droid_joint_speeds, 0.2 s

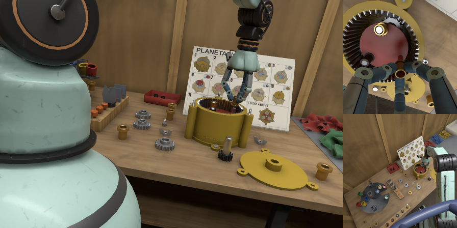R joints 39 36 86 7 52 52, 425 -351 146, 0 0 -100, -8 -100 0, 15, tips 0 -14 146, 14 8 147, -14 8 146. Torso joints 268. Base. Camera -334 -211 342, 93 7 -35, 12 -99 12

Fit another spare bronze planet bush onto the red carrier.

[-0.01, 0.03, -0.01, 0.00, -0.03, 0.00, 1.00, 0.000, 0.000, 0.000, 0.005, -0.004, 0.001, 0.000, 0.000, 0.000, 0.000, 0.000, 0.000, 0.00]
